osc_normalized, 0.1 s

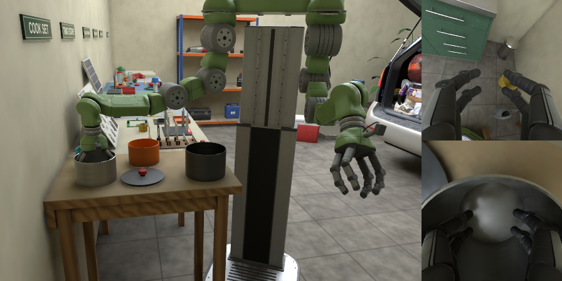R 428 -556 30, 0 0 -100, 75 -67 0, 70, tips 18 -40 146, 18 46 147, -18 44 147, -18 -45 147. L 608 309 188, 65 14 -74, 49 -83 27, 39, tips 18 28 146, 18 -28 146, -18 -28 146, -18 28 146. Base. Camera 1373 170 516, -91 -27 -30, -29 96 2

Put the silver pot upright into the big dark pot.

[0.003, 0.002, 0.011, 0.000, 0.000, 0.000, -0.35, 0.000, 0.000, 0.000, 0.000, 0.000, 0.000, 0.000, 0.000, 0.000, 0.000, 0.000, 0.000, 0.000, 0.000, 0.000, 0.000, 0.000, 0.000, 0.37, 0.000, 0.000, 0.000, 0.000, 0.000, 0.000, 0.000, 0.000, 0.000, 0.000, 0.000, 0.000, 0.000, 0.000, 0.000]
